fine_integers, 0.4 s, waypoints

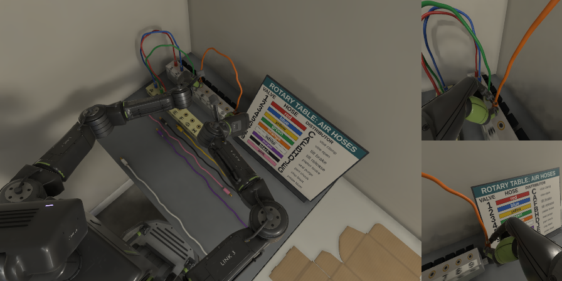R 654 -39 185, 51 43 -74, 63 -77 0, 2, tips 18 35 124, 16 58 126, 7 46 62, -11 43 55, -22 42 50. L 735 180 125, 63 -22 -75, -35 -93 -2, 1, tips 15 -35 124, 16 -58 125, 7 -45 63, -10 -44 56, -22 -42 51. Base. Camera 191 -238 1034, 35 23 -91, 57 -82 1
65415,-3931,18507,-25681,-9151,-9801,150,1830,3545,12448,1597,5838,12559,683,4552,6231,-1053,4304,5533,-2173,4151,5037,73502,18002,12512,27917,-5228,10654,145,1516,-3531,12391,1574,-5848,12531,683,-4504,6256,-991,-4363,5558,-2238,-4156,5084,0,0,0

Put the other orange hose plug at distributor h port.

65439,-3955,18497,-25686,-9158,-9799,0,1888,5441,11749,1951,3985,11853,680,4500,6167,-1010,4371,5534,-2119,4153,5041,73851,18307,11816,27991,-5234,10502,0,1773,-5183,11797,1881,-4103,11822,680,-4507,6274,-1000,-4373,5542,-2154,-4207,5037,9,1,2
